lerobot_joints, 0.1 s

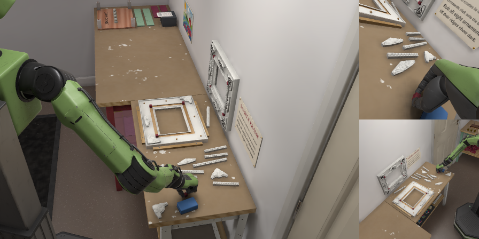R joints -40 54 84 -23 81, 244 -561 22, 0 -1 -100, 79 -61 1, 2, tips 15 34 124, 16 58 126, 6 44 72, -10 40 63. Torso joints 840. Base. Camera -649 -705 1171, 75 15 -64, 23 -97 3
{"j1.pos": -40.4, "j2.pos": 53.5, "j3.pos": 84.1, "j4.pos": -23.1, "j5.pos": 80.6, "grip.pos": 2, "thumb_x.pos": 15.0, "thumb_y.pos": 33.9, "thumb_z.pos": 124.3, "index_x.pos": 15.7, "index_y.pos": 58.1, "index_z.pos": 125.9, "middle_x.pos": 6.4, "middle_y.pos": 43.7, "middle_z.pos": 71.8, "ring_x.pos": -10.0, "ring_y.pos": 39.8, "ring_z.pos": 63.3, "t1.pos": 839.9, "forward.pos": 0.0, "left.pos": 0.0, "turn_left.pos": 0.0}

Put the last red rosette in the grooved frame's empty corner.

{"j1.pos": -44.0, "j2.pos": 58.4, "j3.pos": 89.2, "j4.pos": -27.1, "j5.pos": 86.8, "grip.pos": 0, "thumb_x.pos": 15.9, "thumb_y.pos": 45.7, "thumb_z.pos": 121.0, "index_x.pos": 17.7, "index_y.pos": 46.7, "index_z.pos": 122.2, "middle_x.pos": 6.4, "middle_y.pos": 43.6, "middle_z.pos": 69.4, "ring_x.pos": -10.0, "ring_y.pos": 39.8, "ring_z.pos": 61.0, "t1.pos": 840.1, "forward.pos": 0.0, "left.pos": 0.0, "turn_left.pos": 0.0}
